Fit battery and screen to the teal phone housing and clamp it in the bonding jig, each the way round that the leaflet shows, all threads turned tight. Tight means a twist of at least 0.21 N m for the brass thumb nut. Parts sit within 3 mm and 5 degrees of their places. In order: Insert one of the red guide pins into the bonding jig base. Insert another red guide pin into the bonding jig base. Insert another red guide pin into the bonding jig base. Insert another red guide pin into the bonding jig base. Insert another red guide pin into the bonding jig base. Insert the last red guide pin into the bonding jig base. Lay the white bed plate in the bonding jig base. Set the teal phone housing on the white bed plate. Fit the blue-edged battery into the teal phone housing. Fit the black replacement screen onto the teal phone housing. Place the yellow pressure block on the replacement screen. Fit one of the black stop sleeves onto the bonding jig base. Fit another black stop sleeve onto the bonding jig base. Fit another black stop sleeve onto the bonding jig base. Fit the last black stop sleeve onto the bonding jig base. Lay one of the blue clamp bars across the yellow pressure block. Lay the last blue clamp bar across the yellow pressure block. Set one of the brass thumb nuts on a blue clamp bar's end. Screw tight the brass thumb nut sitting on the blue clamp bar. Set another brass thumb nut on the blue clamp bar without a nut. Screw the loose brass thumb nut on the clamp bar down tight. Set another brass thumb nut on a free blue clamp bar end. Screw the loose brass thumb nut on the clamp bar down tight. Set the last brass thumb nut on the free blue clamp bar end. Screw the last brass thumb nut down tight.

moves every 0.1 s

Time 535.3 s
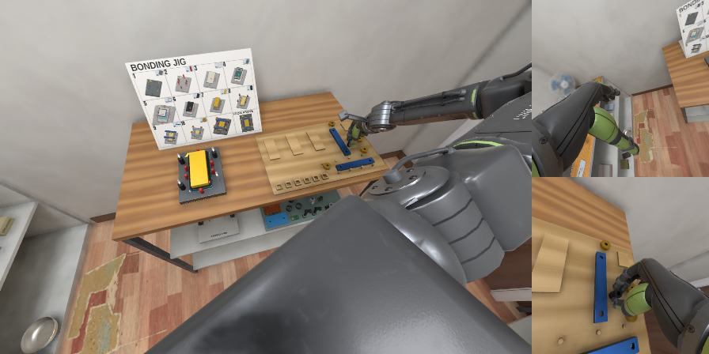C556 R584637383501600500522500598014t515530624i524558625m507560625r490540566l478539560e606538310 L369526253499600499559500419096t515512623i521394624m504394625r487393622l472396602e379531179 E463556

hold
Rt501506499i500499499m500498499
Rt501509498m500496499r500500497l501501498
R500497499
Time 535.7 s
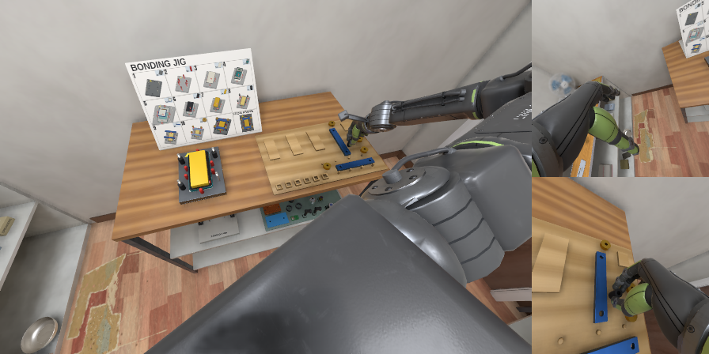C556 R584637383501600500522500598012t515532624i524558625m507559625r490540565l479539559e606538310 L369526253499600499559500419096t515512623i521394624m504394625r487393622l472396602e379531179 E463556

R500488499i499497499r500500497l501500497
R496479498t501507498i499495498m499496498r500500497l500500497
R482477493t501508498i499494498m499495498r500500497
R466480488r500500497l501500498
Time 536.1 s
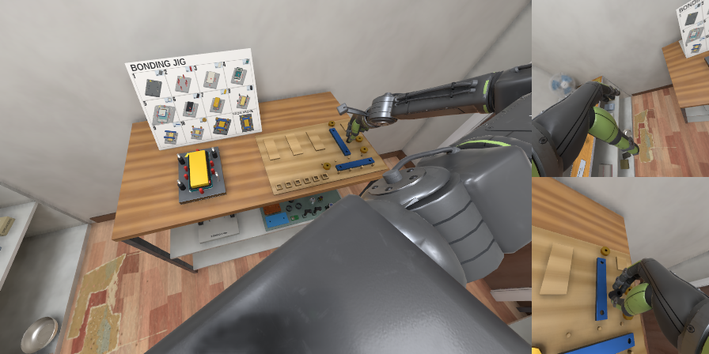C556 R579630381501600500522500598011t515533624i524558625m506558625r490540561l479539555e607535308 L369526253499600499559500419096t515512623i521394624m504394625r487393622l472396602e379531179 E463556

R456484484500501500500r500500497l501501498
R451488482t501510497l500501498
R449491482t501512497i498494499m500495498r500501497l500500498
R449493482t501513496i498494498l500500498
